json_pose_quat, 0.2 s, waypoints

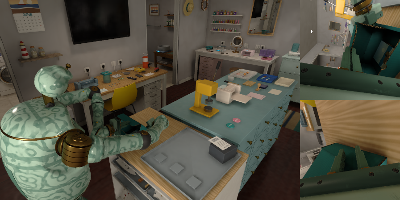R 633 4 56, 9 74 -66, 13 -67 -73, 26. L 472 16 180, 100 -1 -9, -9 0 -100, 2. Base. Camera -107 -844 844, 60 67 -44, 73 -68 -3
{"right": {"position": [0.633, 0.004, 0.056], "rotation": [0.404, -0.911, -0.040, -0.070], "gripper": 0.026}, "left": {"position": [0.472, 0.016, 0.180], "rotation": [0.473, -0.519, 0.525, -0.481], "gripper": 0.002}, "base": [0.000, 0.000, 0.000]}

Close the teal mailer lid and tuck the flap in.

{"right": {"position": [0.632, 0.004, 0.055], "rotation": [0.404, -0.911, -0.039, -0.070]}, "left": {"position": [0.473, 0.016, 0.171], "rotation": [0.512, -0.481, 0.486, -0.521], "gripper": 0.000}}
